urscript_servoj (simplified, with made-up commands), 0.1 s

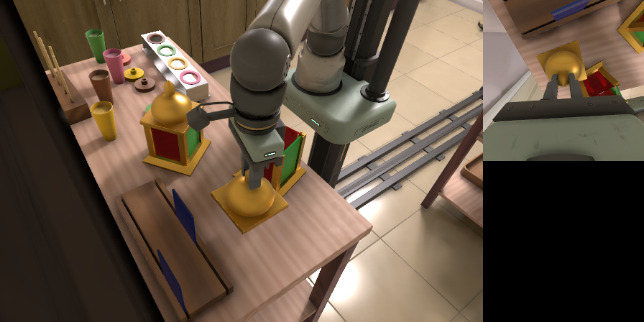R joints -34 39 -2 59 1 82 47, 565 347 162, 0 0 -100, -24 -97 -1, 21. Torso joints 515. Camera 824 664 632, -41 -55 -73, -82 57 3
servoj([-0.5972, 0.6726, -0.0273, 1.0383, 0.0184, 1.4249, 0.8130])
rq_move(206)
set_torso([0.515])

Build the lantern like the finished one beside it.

servoj([-0.5903, 0.5788, -0.0193, 1.0762, 0.0152, 1.4889, 0.7776])
rq_move(255)
